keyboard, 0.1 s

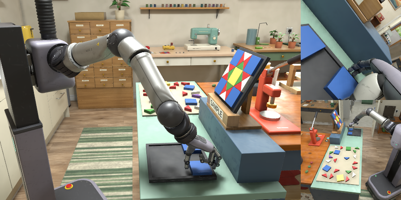R 148 440 605, 0 100 0, 100 0 7, 67, tips 13 0 105, 20 79 105, 5 79 105, -8 34 55. Base. Camera 1269, 0 36 93, 100 0 0

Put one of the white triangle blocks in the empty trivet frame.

> r7
